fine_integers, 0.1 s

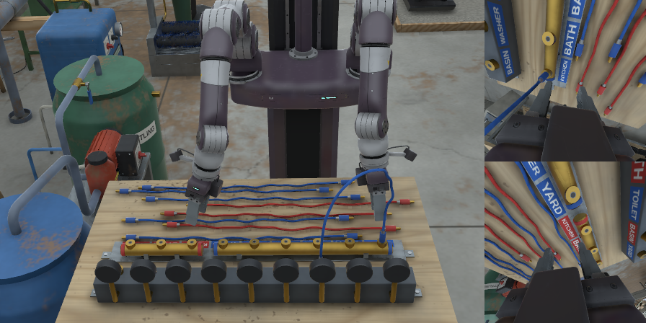R 536 -274 91, 5 -26 -96, 96 -26 12, 50. L 524 181 94, 20 12 -97, -98 -2 -21, 50. Base. Camera 1736 -16 1084, -82 -9 -57, -7 100 -5
53617,-27402,9132,23124,17452,-1749,5027,52400,18086,9374,-20908,20239,-900,5026,0,0,0

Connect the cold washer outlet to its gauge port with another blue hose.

53265,-31964,8466,21661,17619,-3457,5027,52502,16302,8751,-19405,20287,500,5026,-14,-24,0
